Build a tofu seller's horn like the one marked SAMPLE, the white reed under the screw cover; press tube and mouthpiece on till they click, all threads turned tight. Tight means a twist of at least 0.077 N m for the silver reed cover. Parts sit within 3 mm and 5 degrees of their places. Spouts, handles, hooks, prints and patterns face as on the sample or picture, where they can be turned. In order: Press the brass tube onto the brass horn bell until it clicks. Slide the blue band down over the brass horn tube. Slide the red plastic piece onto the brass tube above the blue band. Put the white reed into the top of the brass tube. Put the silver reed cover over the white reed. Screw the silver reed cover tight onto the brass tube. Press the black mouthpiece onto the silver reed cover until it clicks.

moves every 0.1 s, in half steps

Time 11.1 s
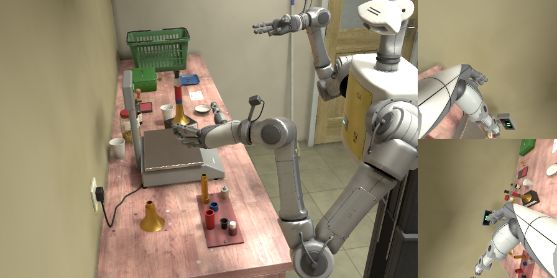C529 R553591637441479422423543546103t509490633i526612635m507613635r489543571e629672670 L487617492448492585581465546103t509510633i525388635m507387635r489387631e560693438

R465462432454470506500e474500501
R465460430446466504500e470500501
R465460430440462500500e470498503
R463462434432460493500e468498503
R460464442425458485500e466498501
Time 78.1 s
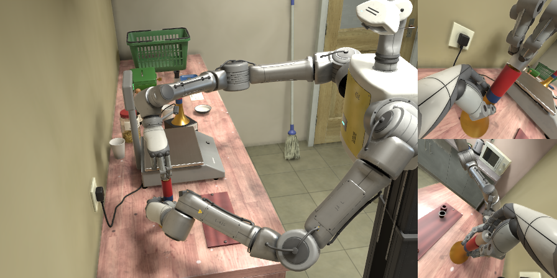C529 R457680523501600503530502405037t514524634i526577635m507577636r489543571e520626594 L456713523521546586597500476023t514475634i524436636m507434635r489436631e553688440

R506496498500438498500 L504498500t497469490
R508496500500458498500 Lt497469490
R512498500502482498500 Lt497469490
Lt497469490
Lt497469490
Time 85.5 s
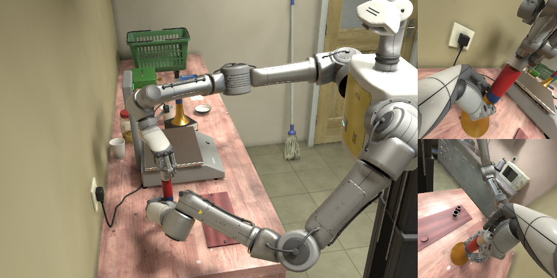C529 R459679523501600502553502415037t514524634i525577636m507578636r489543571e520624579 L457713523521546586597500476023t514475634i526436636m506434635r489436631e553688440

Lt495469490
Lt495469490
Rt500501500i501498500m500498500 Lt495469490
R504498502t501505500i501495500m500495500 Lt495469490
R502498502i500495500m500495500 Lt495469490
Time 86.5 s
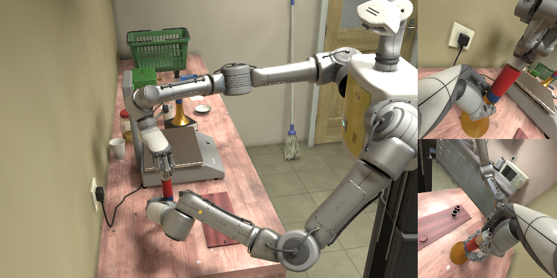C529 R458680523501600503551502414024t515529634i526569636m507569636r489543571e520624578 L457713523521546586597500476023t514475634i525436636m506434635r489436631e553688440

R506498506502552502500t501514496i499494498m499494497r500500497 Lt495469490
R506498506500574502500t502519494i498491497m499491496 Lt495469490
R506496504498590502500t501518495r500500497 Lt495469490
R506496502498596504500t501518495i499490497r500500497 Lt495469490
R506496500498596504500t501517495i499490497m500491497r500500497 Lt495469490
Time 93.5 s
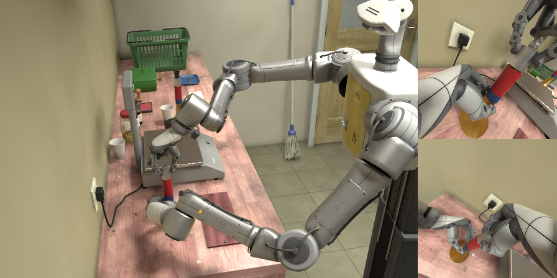C529 R459680523502600502400502497020t516533634i526567635m507572636r489545563e522630605 L457713523521546586597500476023t514475634i525436636m507434635r489436631e553688440

R502498500504590504500t501516496r500501498 Lt492469490
R504498502504580502500t500516495 Lt492469490
R504498502504558502500t500516495r500502499 Lt492469490
R504498502504528502500t500516495 Lt492469489
Rt500513496i498494498m499489496 Lt492469490
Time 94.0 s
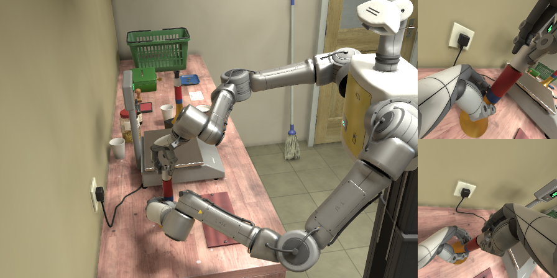C529 R458680523501600502417499555020t516533634i526567635m507572636r489547560e521633588 L457713523521546586597500476023t514475634i525436636m507434635r489436631e553688440

Rt500511497i498495498m499490496 Lt492469490
Rt500513496i499494498 Lt492469489
R504498502500498500500t500507498i500497499m500495498 Lt492469489r500503499
R502498502t500501500i501500500m501500500 Lt492469489
R502498504500498500500t500499500m500501500 Lt492469490
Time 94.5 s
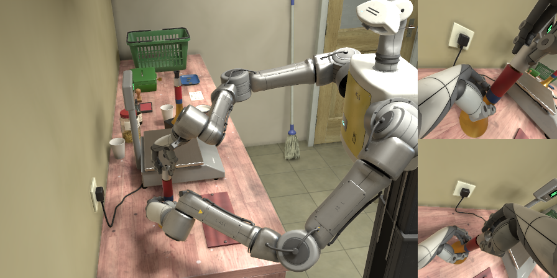C529 R458680523501600503416499555022t515532634i526568635m507572636r489547560e521633588 L457713523521546586597500476023t514475634i525436636m507434635r489436631e553688440

R504498504500496500500i500501500m500501500 Lt492469490
R504498504500494500500 Lt492469490
Rt500499500i499501500m500501500 Lt492469490
R504498502500482498500t499495500i499505500m500504500r500500501e499492514 Lt492469490
R504498502500456498500t499493500i499509500m500505500r500498505 Lt492469490
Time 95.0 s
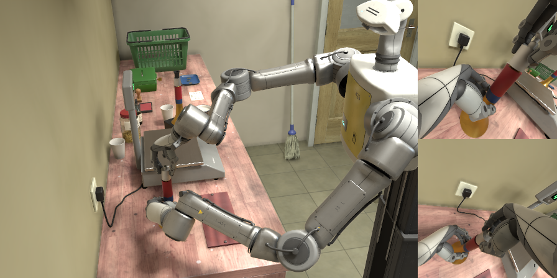C529 R459680523501600503413499548027t515529634i526571635m507575636r489547560e521632590 L457713523521546586597500476023t514475634i525436636m507434635r489436631e553688440

R502496504498434498500t499495500i499509499m500503499r500499505 Lt492469490
R502498504498418498500i500504500r500499506e507490574 Lt492469490m499509497
R502498502498408498500i500500501r500499505 Lt492469490
R504498502496404496500i500498500r500498505 Lt492469490
R504498502496402496500i500498500 Lt492469490
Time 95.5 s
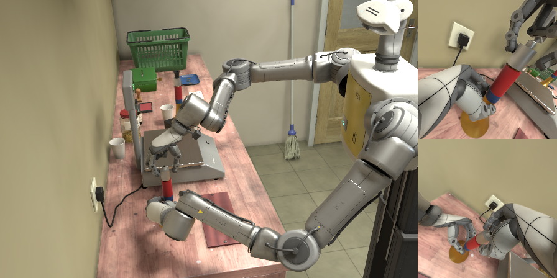C529 R459680523502600504403502475037t514524634i525578636m507578635r489544569e523629609 L457713523521546586597500476023t514475634i525436636m506434635r489436631e553688440

R502498502496404498500r500499502e508484540 Lt491469490
R500496500496404498500 Lt491469490
R500494500496404498500 Lt491469490
R500494500496404498500 Lt491469490m500509496
R502496500496406496500 Lt491469490
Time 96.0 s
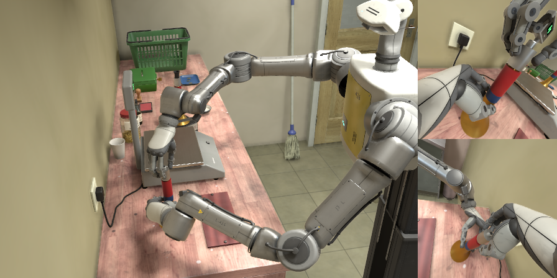C529 R458680524501600504460504408037t514524634i526577635m507578635r489543571e523624613 L457713523521546586597500476023t514475634i525436636m507434635r489436631e553688440

R502496498498406496500 Lt491469490
R502496496498404496500 Lt491469490
R504496496498410496500 Lt491469490
R506498496498424498500 Lt491469490
R506498498500442498500 Lt491469490
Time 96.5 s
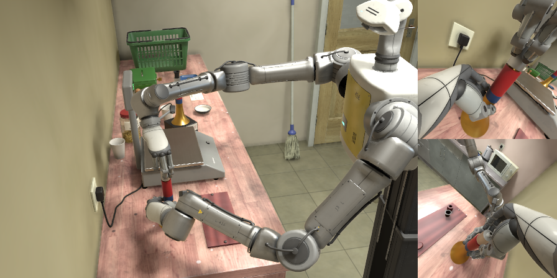C529 R458680523500600502541502409037t514524634i526577635m507578635r489543571e520625587 L457713523521546586597500476023t514475634i525437635m507434635r489436631e553688440

R508498500500468498500 Lt491469490
Lt491469490
Lt491469490
Lt491469490
Lt491469490
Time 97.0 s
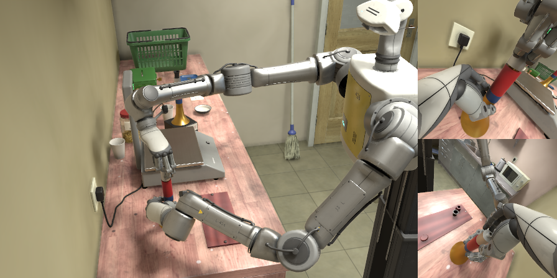C529 R458680523501600502553501415037t514524634i526577635m507578635r489543571e520623575 L457713523521546586597500476023t514475634i525437635m507434635r489436631e553688440

Ri500499500 Lt491469490
Rt501504500i500496500m500496500 Lt491469490
Ri500495500 Lt491469490i498514494
R510498504500502500500t501504500i500495500m500496500 Lt490469490
Rt501504500i500495500m500496500 Lt490469490
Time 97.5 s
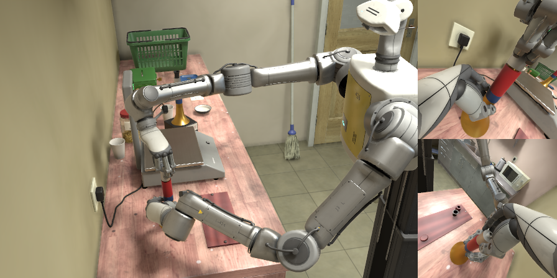C529 R458680523501600503553502415029t515528634i526572635m507574635r489543571e520623576 L457713523521546586597500476023t514475634i525437635m507434635r489436631e553688440

Ri500495500m500496500 Lt490469490
R506496502500502500500t501503500i500495500m500495500 Lt490469490
R504496502500522502500t500499500i500499500m501500500 Lt490469490r500502500
R506498502502548502500t500507499i499497499m500498499r500500499 Lt490470490
R508498508500570502500t501515496i499494498m500494497r500500497 Lt490470490r500503499
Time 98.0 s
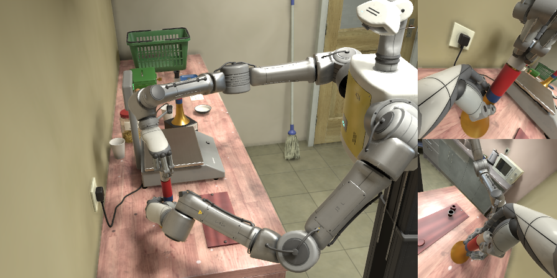C529 R458680523501600504537503407024t515529634i526568636m507571635r489543571e520626588 L457713523521546586597500476023t514475634i525436635m507434635r489436631e553688440

R506498506498586504500t502519494i499492497m499492496 Lt490470490
R506498502498594504500t501517495m499492497r500500497 Lt490470490
R506496500498596504500t501517495i498490497m499490497r500500497 Lt490470490
R504496500500596504500t501516495r500500497 Lt490470490r500502500
R504498498500596504500t501516495r500500497 Lt490470490
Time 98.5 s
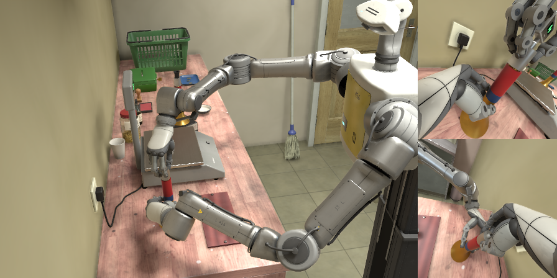C529 R458680524501600504454504412021t516532634i525568635m506571635r489543566e524626613 L457713523521546586597500476023t514475634i525436635m507434635r489436631e553688440

R506498498498596504500t501517495i499490497r500501497 Lt490470490
R504496500500596504500t501517495r500501497 Lt490470490
R504496500502598504500t501517495r500501497 Lt490470490r500503499
R502496500502598504500t501517495r500501498 L502496498502500500500t490470490
R502496498502596504500t501517495e485510425 Lt490470490
